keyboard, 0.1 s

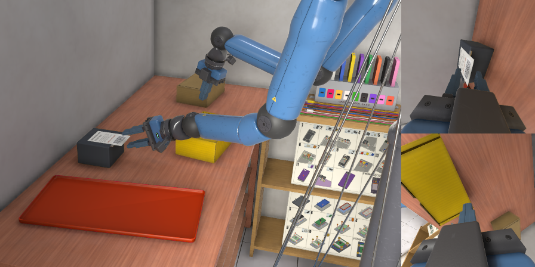R 34 563 1509, -22 96 16, -78 -28 56, 0. L -198 639 1301, -92 34 21, 33 94 -8, 34. Base. Camera 725, 2 43 90, 100 -4 0

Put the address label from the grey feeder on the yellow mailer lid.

L> a2
